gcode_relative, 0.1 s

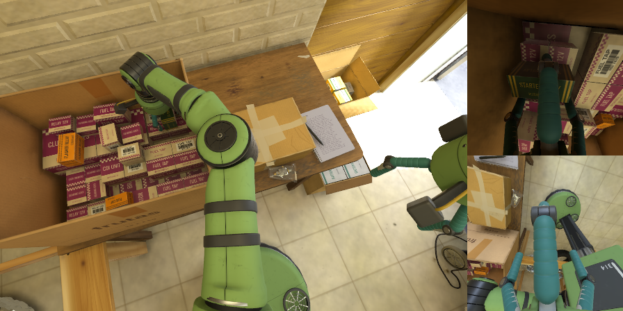R 409 55 422, 0 0 -100, 0 -100 0, 102. L 450 623 145, 8 7 -99, -27 -96 -9, 77. Camera 212 285 785, 32 13 -94, 44 -90 3

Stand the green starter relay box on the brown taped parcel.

T2 G91 G1 X0.0 Y0.0 Z0.0 A0.0 B0.0 C0.0 S63.0
